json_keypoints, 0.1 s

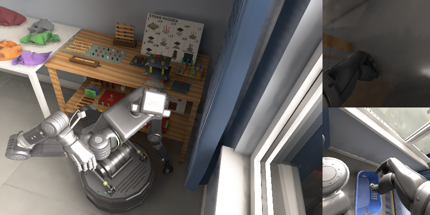R 208 -337 900, 0 0 -100, 100 8 0, 23, tips 15 20 125, 15 73 125, 7 44 74, -10 40 66, -22 39 59. L 222 300 11, -23 -26 -94, -57 -75 35, 0, tips 9 -40 124, 18 -62 107, 6 -43 74, -10 -33 67, -34 -117 93. Base. Camera 707 -605 1757, -39 60 -70, 79 61 8
{"right": {"points": [207.5, -336.6, 1019.9, 186.0, -338.8, 899.9, 229.2, -335.2, 899.9], "thumb": [14.7, 20.1, 124.8], "index": [15.2, 73.3, 125.5], "middle": [6.6, 43.6, 74.0], "ring": [-10.2, 40.1, 65.7], "little": [-21.6, 39.2, 59.3]}, "left": {"points": [248.5, 332.1, 123.1, 215.8, 293.0, 14.0, 227.2, 307.9, 7.1], "thumb": [9.1, -40.3, 123.9], "index": [18.1, -61.9, 107.3], "middle": [6.4, -43.3, 74.4], "ring": [-9.5, -32.9, 67.0], "little": [-34.3, -116.6, 93.0]}, "base": [0.0, 0.0, 0.000]}

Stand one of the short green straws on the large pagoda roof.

{"right": {"points": [207.4, -336.7, 1019.9, 185.8, -338.9, 899.9, 229.0, -335.2, 899.9], "thumb": [14.6, 20.2, 124.8], "index": [15.1, 73.7, 125.4], "middle": [6.6, 43.6, 74.1], "ring": [-10.3, 40.0, 65.7], "little": [-21.3, 39.2, 59.3]}, "left": {"points": [248.9, 331.0, 122.1, 215.9, 292.1, 13.0, 227.4, 307.0, 6.1], "thumb": [8.6, -40.0, 123.9], "index": [18.1, -61.7, 107.3], "middle": [6.8, -43.5, 74.2], "ring": [-9.7, -32.3, 67.3], "little": [-34.3, -116.5, 93.1]}}
